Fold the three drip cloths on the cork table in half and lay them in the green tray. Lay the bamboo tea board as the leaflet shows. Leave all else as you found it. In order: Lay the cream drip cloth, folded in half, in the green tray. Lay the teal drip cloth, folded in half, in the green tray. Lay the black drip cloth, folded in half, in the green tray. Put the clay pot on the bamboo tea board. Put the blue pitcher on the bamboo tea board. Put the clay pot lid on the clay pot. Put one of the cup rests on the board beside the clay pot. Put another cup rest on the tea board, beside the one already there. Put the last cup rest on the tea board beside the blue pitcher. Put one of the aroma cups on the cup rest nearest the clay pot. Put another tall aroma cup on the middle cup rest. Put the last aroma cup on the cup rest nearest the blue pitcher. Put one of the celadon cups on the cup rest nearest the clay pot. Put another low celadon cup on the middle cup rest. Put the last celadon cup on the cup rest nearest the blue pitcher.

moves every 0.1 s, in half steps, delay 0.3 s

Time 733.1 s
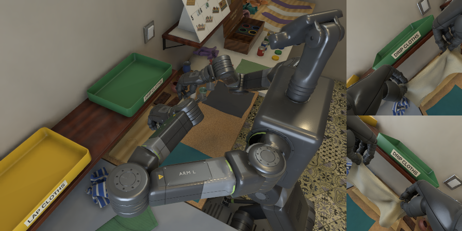C546 R513675452479598504407479531000t514546622i523555626m505556627r488548622l472550610e581688487 L490674413486598515575521437000t512453621i523447625m505443626r487450622l472448609e477630321

R499430502500500503500e473410540 L499428502503500502500
R499430502500500503500e480408537 L499430502503500502500
R499432502e486408535 L497432500
R498434503500500503500e491414526 L496434502
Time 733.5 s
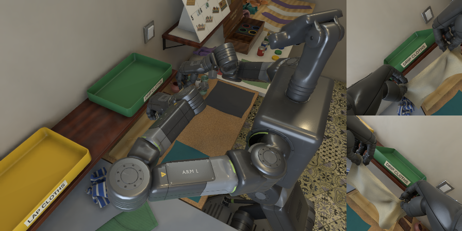C546 R512661453477597505408477531000t514546622i523555626m505556627r488548622l472550610e573674495 L490661413484597517574523437000t512453621i523447625m505443626r487450622l472448609e478622320

R494436505e493420520 L494436505502500501500
R484440511500500500500e500420520 L484438511500500500500
R475444516500500497500e506420519 L475444514498500499500
R468450519498500496500e510428517 L470450517
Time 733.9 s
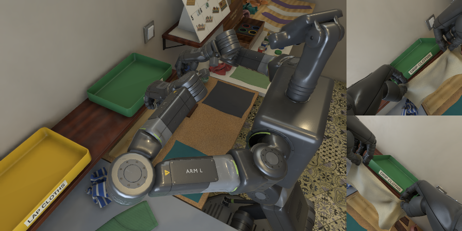C546 R511648453475597506408475531000t514546622i523555626m505556627r488548622l472550610e569656501 L489648414483597518574525438000t512453621i523447625m505443626r487450622l472448609e479615319

R468458519e510442513 L468458519498500499500
R472470517e510460510 L474470515
R480478513498500499500e505472504 L482478511498500499500
R491486506e503484502 L492486504
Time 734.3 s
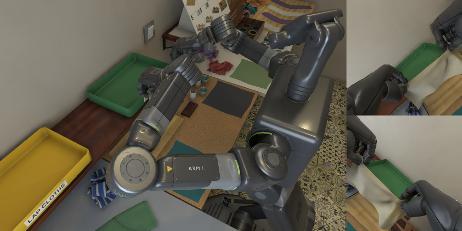C546 R506638456478597505408477531000t514546622i523555626m505556627r488548622l472550610e570641505 L484638417484597517574524437000t512453621i523447625m505443626r487450622l472448609e480611320

Re505492504
hold
hold
R502498501
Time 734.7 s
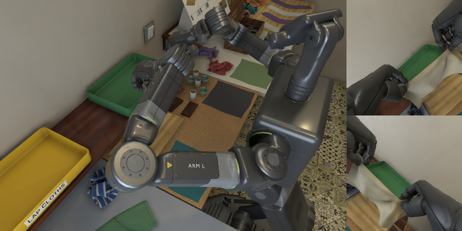C546 R503634458478598504408478531000t514546622i523555626m505556627r488548622l472550610e571634506 L480634419485598516574522437000t512453621i523447625m505443626r487450622l472448609e480609322

hold
hold
hold
hold
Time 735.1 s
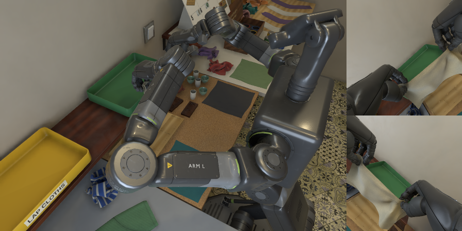C546 R503634458478597504408478531000t514546622i523555626m505556627r488548622l472550610e571634506 L480634419484597516575522437000t512453621i523447625m505443626r487450622l472448609e480609322

hold
hold
hold
hold
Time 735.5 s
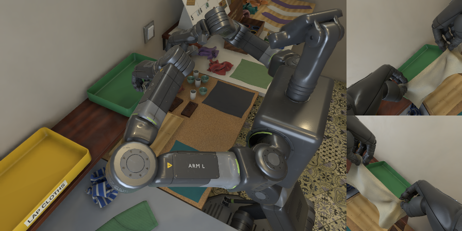C546 R503634458478597504408478531000t514546622i523555626m505556627r488548622l472550610e571634506 L480634419484597516575522437000t512453621i523447625m505443626r487450622l472448609e480609322

R496498505 L496498502
R491498508e508488503 L491498506498500499500
R482500514500500497500e512478507 L482500511
R478500516498500496500 L476500515498502496500
R474502518498500496500 L472502517498500496500
R472500517498500496500 L472502517498500496500
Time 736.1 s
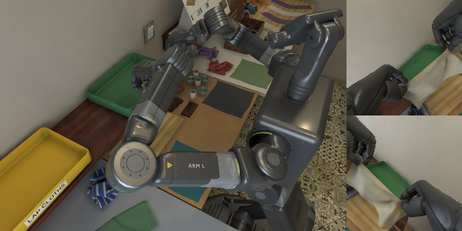C546 R501634459478598504408478531000t514546622i523555626m505556627r488548622l472550610e571633506 L479634419485598516575522437000t512453621i523447625m505443626r487450622l472448609e480609323

R472502517498500496500 L474504515497500498500
R474504515498500496500 L474504515497500498500
R474504515499500494500 L474504515497500498500
R472504517 L472504517498500496500
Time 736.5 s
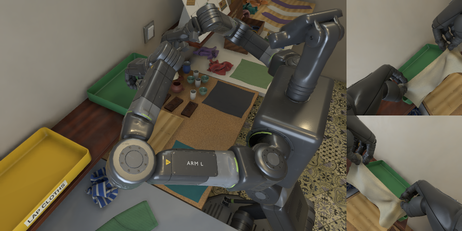C546 R496635462481598503407481532000t514546622i523555626m505556627r488548622l472550610e572631506 L474635423487598514575519437000t512453621i523447625m505443626r487450622l472448609e479610325

R472504517500500497500 L471504516498500496500
R474506515498500496500 L472506514497500498500
R474506515498500496500 L474506515497502498500
R474506515498500496500 L474506515497500498500e499498514
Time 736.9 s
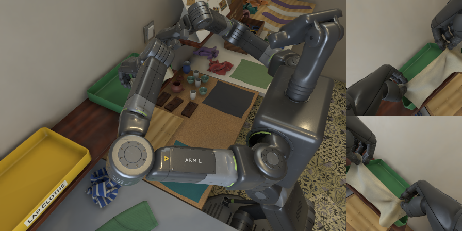C546 R491636466485599502406485532000t514546622i523555626m505556627r488548622l472550610e569632505 L469636426490599512575516436000t512453621i523447625m505443626r487450622l472448609e479611328

R474508515500500497500 L474508515498500496500
R474510515498498496500 L474508515497500498500
R474510515498500496500 L472510514498500496500
R474510515498500496500 L474510515497500498500
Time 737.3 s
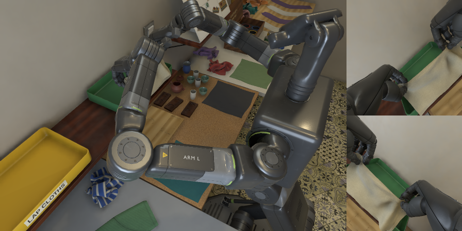C546 R485637469488599501406488532000t514546622i523555626m505556627r488548622l472550610e567632504 L463637429492599510576512436000t512453621i523447625m505443626r487450622l472448609e478612332

R474512515501500496500 L474512515497500498500
R476514515501500496500 L475514514497500498500
R476514515498500496500 L475514514498500496500
R476514515498500496500 L476514512498500496500
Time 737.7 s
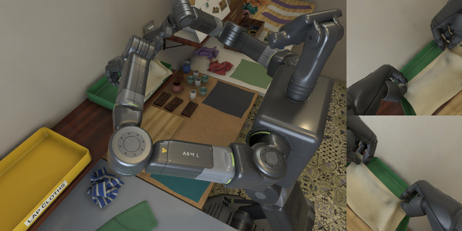C546 R479639472491600500406491532000t514546622i523555626m505556627r488548622l472550610e565632502 L457640432495600508576509436000t512453621i523447625m505443626r487450622l472448609e478613335

R478514513 L476514512497500498500
R478516513500500497500 L479516512497500498500
R478518513500500497500 L479516512
R478520513498500496500 L479518512500500497500
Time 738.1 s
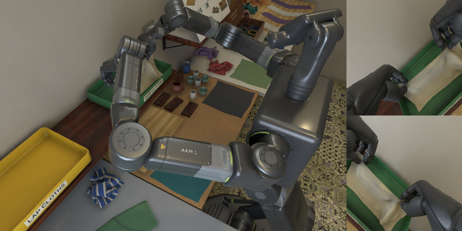C546 R474643475494600499405495532000t514546622i523555626m505556627r488548622l472550610e562633500 L452643435498600506576506435000t512453621i523447625m505443626r487450622l472448609e477614339

R479522512 L479520512497500498500
R482522511500500497500 L480522510497500498500
R482524511500500497500 L480522510497500498500
R483522510498500496500 L482522511
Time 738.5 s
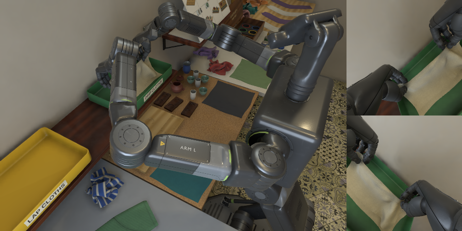C546 R469646478497600498405497532000t514546622i523555626m505556627r488548622l472550610e560634498 L448646438499600504576503435000t512453621i523447625m505443626r487450622l472448609e477616343

R483524510 L483524510500500497500
R484524511500500497500 L484526508498500499500
R486526509500500497500 L484526508497500498500e502506517
R487524508500500497500 L486524509
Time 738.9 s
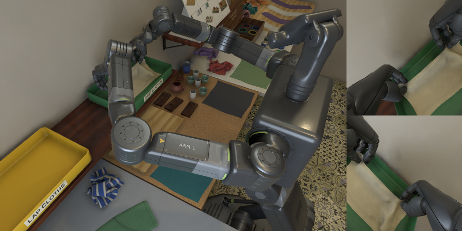C546 R465651480499600497405500532000t514546622i523555626m505556627r488548622l472550610e558635496 L443651441501600502576500435000t512453621i523447625m505443626r487450622l472448609e477619347

R490524507 L488522506498500499500
R491520506500500497500 L489520504
R492514504 L493516502498500499500
R496510502 L494510501
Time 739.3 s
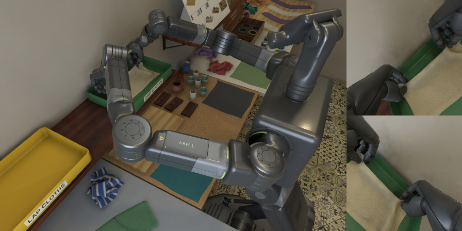C546 R462656482501600497405502531000t514546622i523555626m505556627r488548622l472550610e556637494 L440657442503600500576498435000t512453621i523447625m505443626r487450622l472448609e477620350

hold
L501500498
R502498501
hold
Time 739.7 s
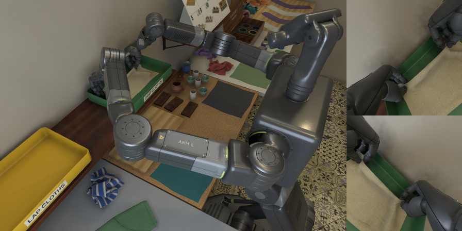C546 R460660483503600496405504531000t514546622i523555626m505556627r488548622l472550610e555638493 L438660443504600499576496435000t512453621i523447625m505443626r487450622l472448609e477622352

hold
hold
Rt505525487i496481492m500488494 Lt506477488i497516493m500511495
Rt503513495i497488495m500492496r500503500l500503500 Lt505489496i497509497m500508497r500497500l500497500
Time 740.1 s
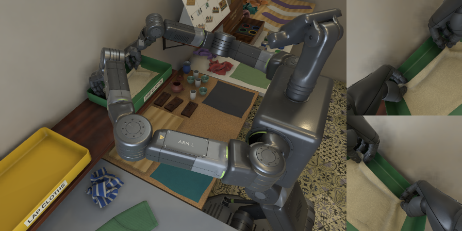C546 R460661483503600496405504531000t514546622i523555626m505556627r488548622l472550610e555638493 L438661444504600499576496435000t512453621i523447625m505443626r487450622l472448609e477622352

Rt501496501i498499498m500499498r500507500l500507500 Lt503506502i497499500m500502499r500493500l500493500
Rt501490502i498502499m500501498r500511500l500509500 Lt502511503i496495500m500500499r500492500l499493500
Rt502488502i498502499m500501498r500507500l500507500 Lt503513503i498496500l500494500
Rt501490502i498501500 Lt502510502i499497500
Ri499503500m500503500r500503500l500504500 Li500496500m500497500r500497500l501496500
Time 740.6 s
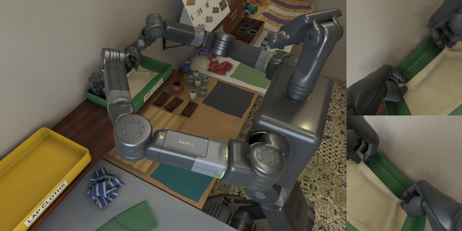C546 R460661483503600496405504531000t514546622i523556626m504557627r488551622l472553610e555638493 L438661443504600499576496435000t512453622i523446625m504443626r487448622l472446609e477622352

Rt500498500i500502500 L503496500t500502500i500498500
Ll500498500
hold
R504496498t500498500i500503500m500503500r500502500l500503500 Lt500502500i500498500m500497500r500497500l500498500
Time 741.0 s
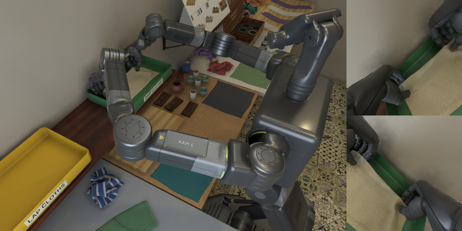C546 R460661483503600496405504532010t515533625i520558625m504558625r488558622l472560610e555638493 L438661443504600499576496435010t516467625i521441625m504442625r487442622l472439609e477622352

hold
Ri500502500m500502500
hold
R501496498t500497500i500502500m500502500r500503500l500502500 L503496500t500502500i500497500m500498500r500498500l500497500
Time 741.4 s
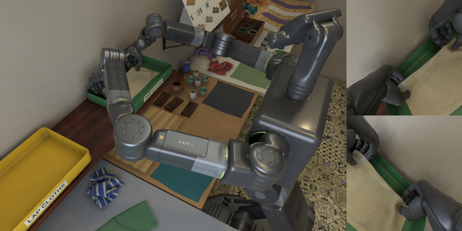C546 R460660483503600496405504531014t515532624i521561625m504561625r488561622l472564610e555638493 L438660443504600499576496435014t515468624i521439625m504439625r487438622l473436609e477622352

hold
Rt500498500
L502496497
R503496500t500498500i500503500m500503500r500502500l500503500 Lt500503500i500498500m500497500r500497500l500498500
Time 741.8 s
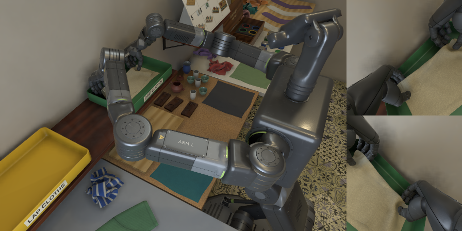C546 R460660483503600496405504531018t515530624i521563625m504563625r488564622l472566610e555638493 L438660444504600499576496435018t515470625i521437625m504436625r487436622l473434609e477622352

R503494500 L501494498i500498500
R503486500500500503500t500496500i500504500m500504500r500504500l500504500 L503486500502500501500t500505500i500496500m500496500r500496500l500496500
R501478498 L503476500t500503500
R501468498t500495500i500504500m500504500r500505500l500504500 L503468500502500501500t500504500i500496500m500496500r500496500l500495500
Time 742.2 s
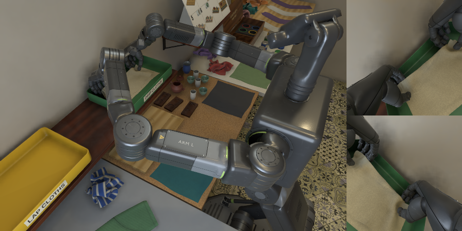C546 R460660483503600496405504531022t515528624i521566625m504566625r488566622l472568610e555638493 L438660443504600499576496435023t515472625i521434625m504434625r487434622l473432609e477622352

R501462498 L501462498502500501500i500497500l500497500
R505458496502500504500t500495500i500505500m500505500r500504500l500505500 L504460498503500502500t500504500i500496500m500496500r500496500l500496500
R509458494502500507500i500503500m500503500 L509458494505500504500t500504500i500497500m500497500r500497500l500497500
R516458492502500507500t500496500i500504500m500504500r500504500l500504500 L516460492504500505500t500504500i500496500m500496500r500496500l500496500
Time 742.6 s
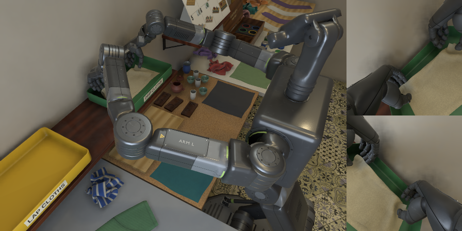C546 R460656483502600497405503532031t515524624i521570625m504570625r488571622l472572610e554636493 L438656444503600500576497435031t515476625i521430625m504430625r487430622l473427609e477621352

R519462492501500506500 L518462489504500505500t500503500
R518468489502500504500t500498500i500502500m500502500 L518468489504500505500t500503500i500497500m500498500r500497500l500498500
R514476491 L514474491m500499500
R509482494500500503500t500499500 L509482494502500501500t500501500
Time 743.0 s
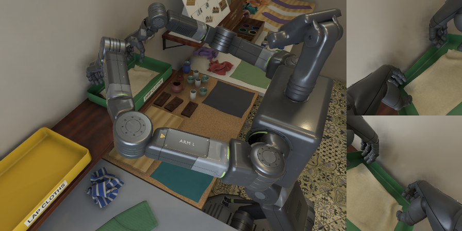C546 R461648482498600498405499532040t515519624i521575625m504575625r488575622l472577610e555633494 L439648443501600502576501435040t515480625i521426625m504426625r487425622l472423609e478618351

hold
R503496500
hold
L504498498
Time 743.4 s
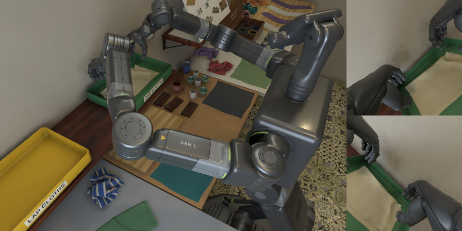C546 R463644481496600499405496531043t515518624i521576625m504576625r488576622l472578610e556632495 L441644441499600504576504435044t515483625i521424625m504424625r487423622l472422609e478616348

R504498498
hold
R507502498 L505502496502500501500
R508508499502500501500 L508508496e499502492
R512516497502500504500 L510518493502500504500e498504483
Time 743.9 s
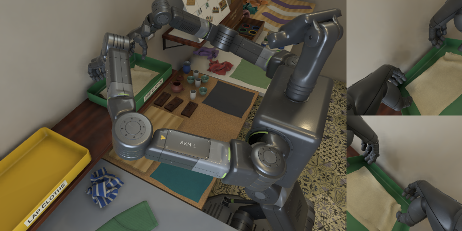C546 R463644481496600498405496532043t515518624i521576625m504576625r488576622l472578610e556632495 L441644442499600504576503435044t515483625i521424625m504424625r487423622l472422609e478616348

R514522495502500507500 L512520494504500505500
R515524496502500507500 L513524492505500506500
R514524495502500507500 L513524492505500506500
R514524495502500507500 L510524493505500506500
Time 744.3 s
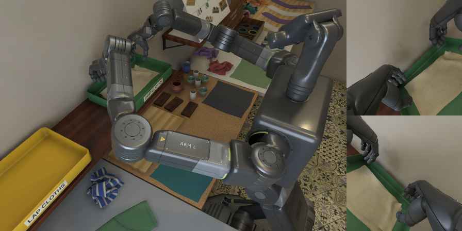C546 R464646481494600499405495532043t515518624i521576625m504576625r488576622l472578610e558634496 L442646441498600505576505435044t515483625i521424625m504424625r487423622l472422609e477616346

R511526496502500507500 L510524493505500504500
R510524497502500507500 L509526494505500504500
R508524496501500506500 L508526496
R508526496 L508526496502500504500
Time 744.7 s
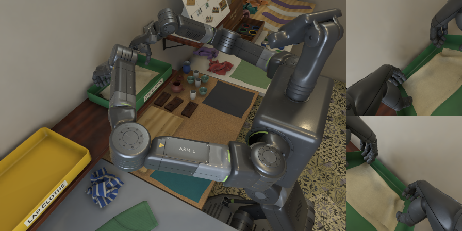C546 R467651480490599501406490531043t515518624i521576625m504576625r488576622l472578610e561639499 L444651440493599508576511435044t515483625i521424625m504424625r487423622l472422609e476619342

R506526495 L506526495
R505524496 L505524496
R504518498 L504518498
R504514501 L504514498
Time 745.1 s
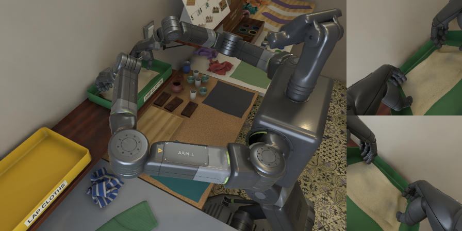C546 R468656480486599502406486532043t515518624i521576625m504576625r488576622l472578610e564643501 L445656439491599511575514436044t515483625i521424625m504424625r487423622l472422609e476622339

R503510500 L504510498
R503504500
hold
L500504500
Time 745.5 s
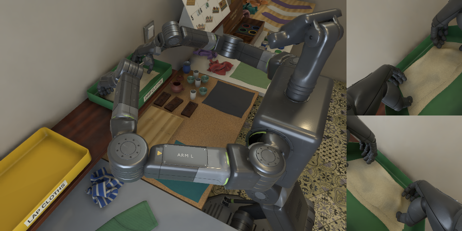C546 R468661479486599502406486531043t515518624i521576625m504576625r488576622l472578610e565646501 L446661439491599511575514436044t515482624i521424625m504424625r487423622l472422609e476624339

Lt501502500
Rt500498500
R502502497
R505502496t500498501 L504504498
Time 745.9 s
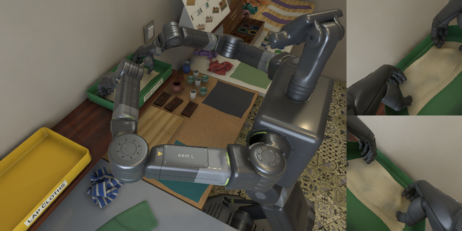C546 R469661479486599502406486531042t515519624i521576625m504576625r488576622l472578610e565646501 L446661439491599511575514436043t515481624i521424625m504424625r487423622l472422609e475625339

R508502496 L508504496t500502500
R512502494e508496506 L509504494
R514502491t500496500 L512502494
R514502491 L513502492t501504501
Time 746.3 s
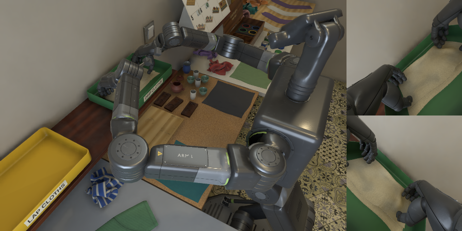C546 R469661479486599502406486531042t515519624i521576625m504576625r488576622l472578610e566646501 L446661439491599511575514436043t515482624i521424625m504424625r487423622l472422609e475625339

R513502492t500495500 L513502492
R512502494 L512502494t501505501
R511500496t501495501 L509502494
R509500494 Lt500505501
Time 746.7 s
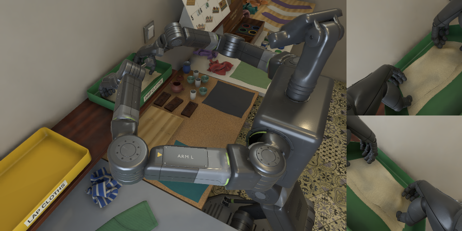C546 R471661478486599502406486531042t515519624i521576625m504576625r488576622l472578610e567645502 L448661438491599511575514436042t515481624i521424625m504424625r487423622l472422609e475625337

L505502496t500505501
R504502498
hold
hold
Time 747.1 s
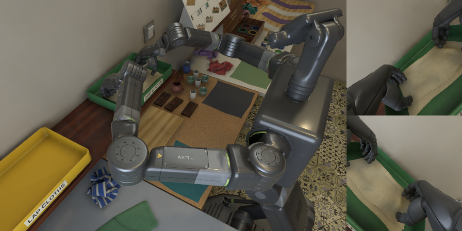C546 R472661477486599501406486531044t515516625i521576625m504576625r488576622l472578610e568646503 L449661437491599511575514436043t515482624i521424625m504424625r487423622l472422609e475624337

Rt500498500
Rt500497500i500501500m500501500r500502500l501502500 L501502498t500505500i500499500m500499500r500499500l500498500
R501494498 L501496498
R500486500t499494500i500503500m500503500r500503500l500503499 L503486500t499507500i500498500m500497500r500498500l500497500e502488501
R498472499i500503500m500503500l500503499 L504474498500500500500t499507500i500498500m500497500r500497500e503480500
R501462498t500498499i500503500m500503500r500502500 L504462498t500503500i500497500m500497500l500497500
R504456498i500503500m500503500r500503500l500503500 L505458496t500500499i500497500m500497500r500497500l500497500
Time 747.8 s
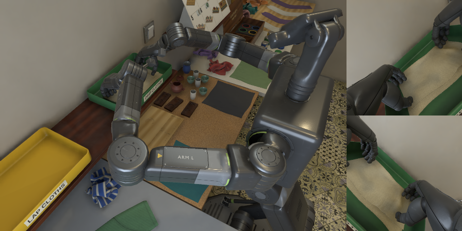C546 R473661477486599501406487532045t516516625i521576625m504577625r488578622l473579610e568646503 L449660437491599511575514436046t515484625i521423625m504423625r487422622l472420609e476624337

R504458498t500499500i500504500m500504500r500504500l500503500 L508458496t500500499i500496500m500496500r500496500l500496500
R505458496l500503500 L509458494
R509460494 L511460496t500501500i500497500m500497500r500497500l500498500
R513464492t500498500i500502500m500502500r500503500l500503500 L512464494t500502501i500497500m500498500r500498500l500498500
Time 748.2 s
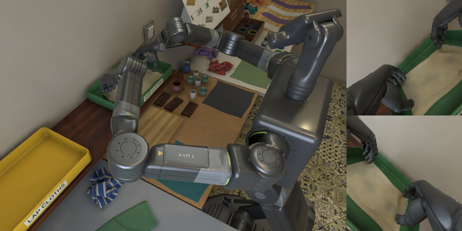C546 R472655477486599501406486531053t515512624i521580625m504580625r488580622l472583609e566643502 L449655437491599511575514436055t515490625i521420625m504420625r487419622l472417610e476621337

R513470492t500498500i500503500m500502500 L512468494m500498500r500498500
R512476494t500498500m500502500 L510476493t500501500
R509482494 L509482494m500499500
hold
